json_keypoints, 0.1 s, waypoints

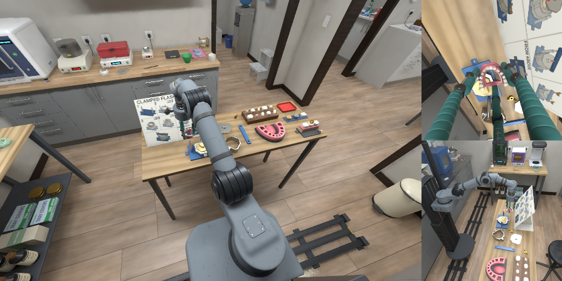R 699 94 120, 0 -1 -100, 91 40 -1, 61. Base. Camera 15 147 819, 63 -19 -75, -28 -96 0
{"arm": {"points": [699.2, 95.2, 240.0, 661.4, 78.0, 120.3, 735.9, 110.9, 119.7]}, "base": [0.0, 0.0, 0.000]}

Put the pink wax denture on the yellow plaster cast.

{"arm": {"points": [698.6, 94.5, 239.5, 663.1, 79.4, 119.6, 733.7, 109.5, 119.5]}, "base": [-0.3, -78.8, -0.001]}
